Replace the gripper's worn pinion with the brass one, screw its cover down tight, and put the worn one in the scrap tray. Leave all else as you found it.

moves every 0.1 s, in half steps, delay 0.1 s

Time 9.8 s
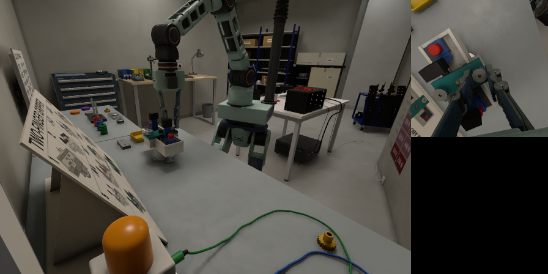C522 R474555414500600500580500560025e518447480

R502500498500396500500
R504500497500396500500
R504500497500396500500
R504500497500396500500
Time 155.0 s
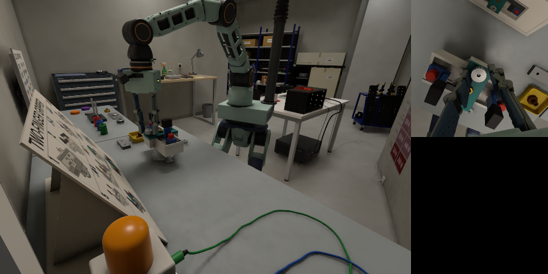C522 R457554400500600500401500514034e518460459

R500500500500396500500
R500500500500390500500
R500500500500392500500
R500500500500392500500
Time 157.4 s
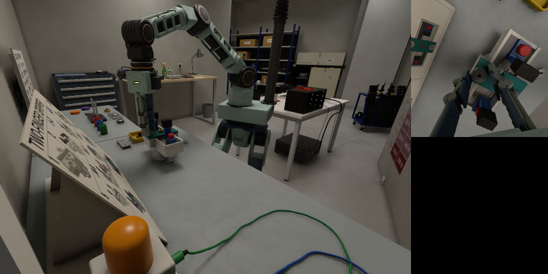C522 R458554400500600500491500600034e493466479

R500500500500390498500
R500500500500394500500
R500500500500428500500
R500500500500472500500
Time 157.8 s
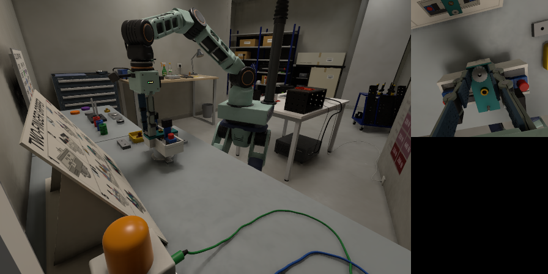C522 R458554400500600500423500564034e489468481

hold
R500500500500500500465
hold
R500502500
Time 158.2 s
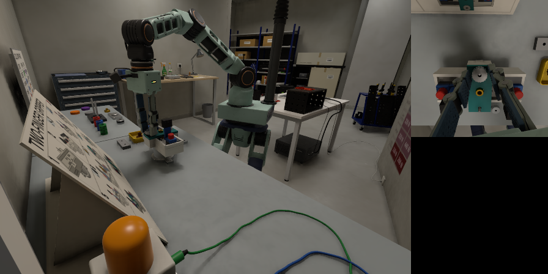C522 R457554400500600500419500559034e489468481

hold
hold
hold
R500502500500504500500
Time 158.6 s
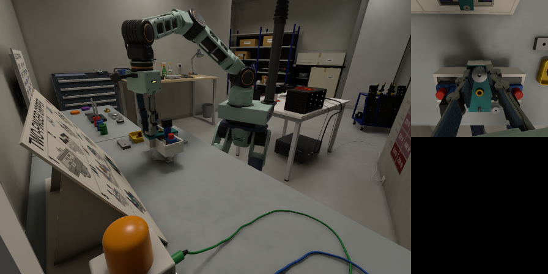C522 R457554400500600500419500559026e489468481

R500502500500538500500
R500502500500580500500
R500502500500604500500e513488492
R500502500500612500500
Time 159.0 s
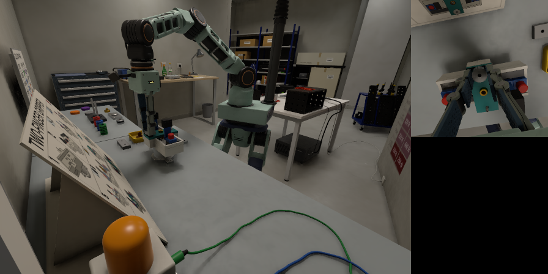C522 R457554400500600500449500586026e491467479

R500502500500608500500
R500502500500610500500
R500502500500608500500
R500502500500612502500
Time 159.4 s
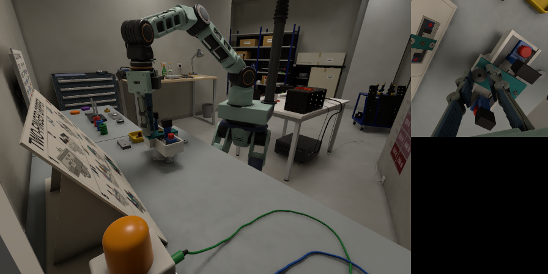C522 R457554400500600500528500596026e495464477

R500502500500612502500
R500502500500612500500
R500502500500608500500
R500502500502608500500e516496487
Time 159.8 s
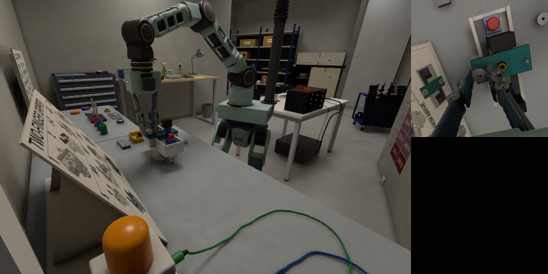C522 R457554400500600499590500543026e501461474

R500502500502610500500
R500502500500612500500
R500500500500612500500
R500500500500608500500
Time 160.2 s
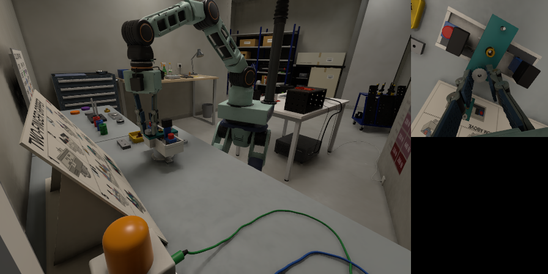C522 R458554400500600500593500463026e505460471

R498500500500610500500
R498500500500610500500
R498500500502610500500
R498500500502608502500
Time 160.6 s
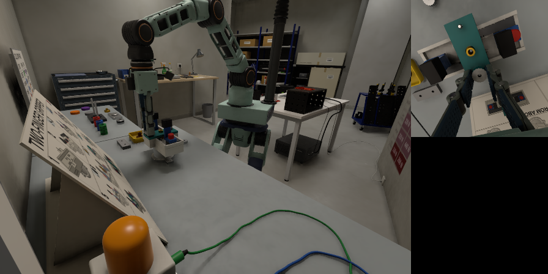C522 R458554400500600500545499411026e508459468

R498500500500610502500
R498500500500608502500e515500490
R498500500500610500500
R498500500500612500500
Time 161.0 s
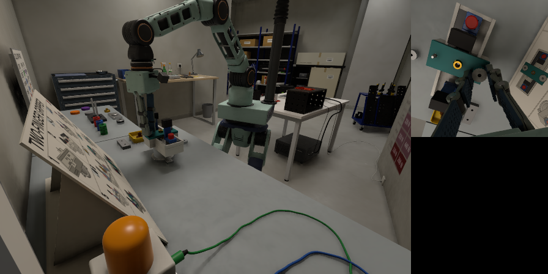C522 R458554400500600500456500410026e512460464

R498500500500612500500
R498500500502610502500
R498500500502608500500
R498500500500608500500
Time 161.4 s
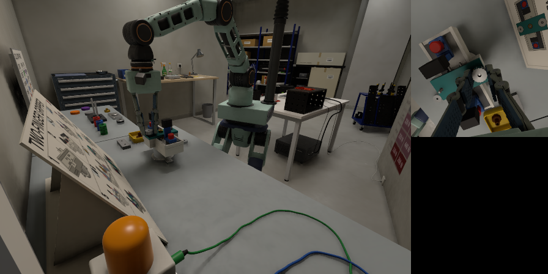C522 R458555400500600500404500472026e516460460

R498500500500574502500
R498500500500528502500
hold
R498500500500500500500
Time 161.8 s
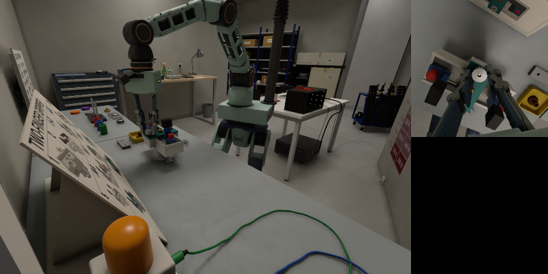C522 R458555400500600500401500515026e518460459

hold
hold
R498500500500500500515
R498500500500500500509
hold
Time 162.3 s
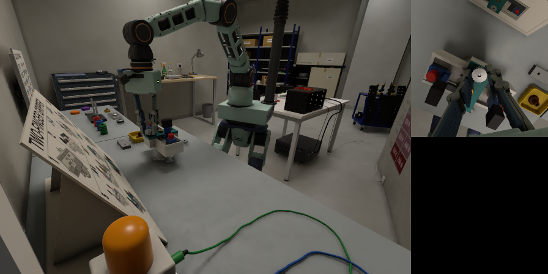C522 R457555400500600500401500516033e518461459

R502500500500498500500
R502500500500496500500
R502500500500462500500
R500500500500418500500
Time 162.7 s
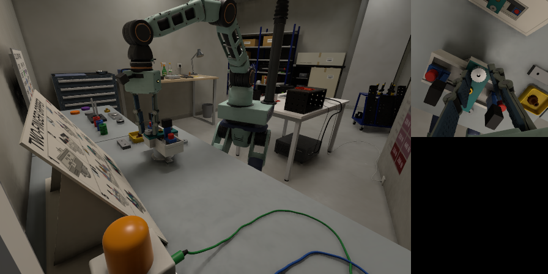C522 R457555400500600500401500514035e518460459

R498500500500396500500
R500500500500392500500
R500500500500392500500
R500500500500390500500
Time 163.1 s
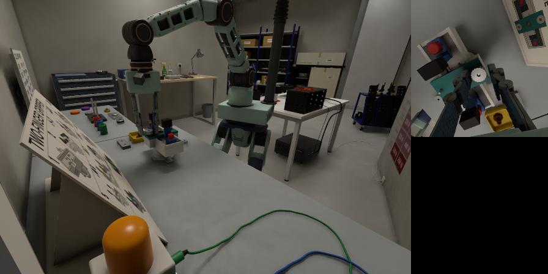C522 R457555400500600500421500439035e514460462

R500500500500390500500e477498520
R502500500500390500500
R500500500500388500500
R500500500500390498500
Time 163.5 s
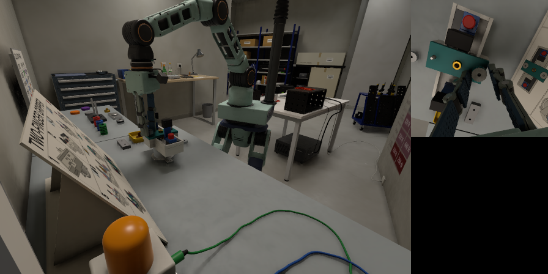C522 R457554400500600500492500400035e510459466

R500500500500390498500
R500500500500390500500
R502500500500388500500
R500502500500390500500
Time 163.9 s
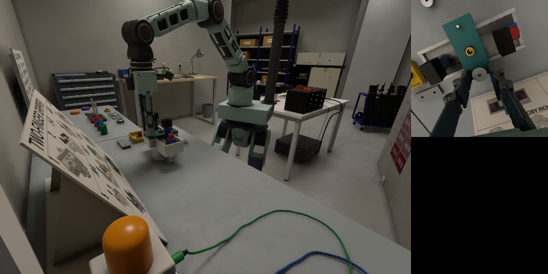C522 R458554400500600500568500427035e506460470

R500502500500392500500
R500500500500390500500
R500498500500390500500
R500500500500390500500e475508518
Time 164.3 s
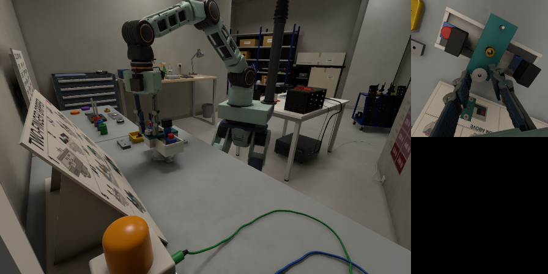C522 R457554400500600500600500500035e502461473

R500500500500390500500
R500500500500392500500
R502500500500390500500
R500500500500390500500
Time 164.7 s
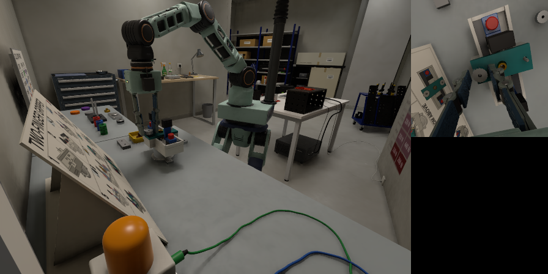C522 R457554400500600500567500574035e497463476

R500500500500392500500
R500500500500390500500
R500500500502390500500
R500502500502390500500
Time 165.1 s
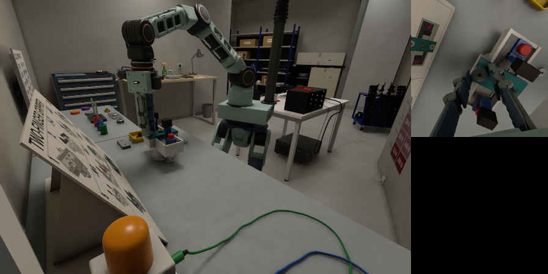C522 R457554400500600500502500600035e494465478

R502502500500392498500e476518516
R500500502500394498500
R498500500500426500500
R500500498500470500500
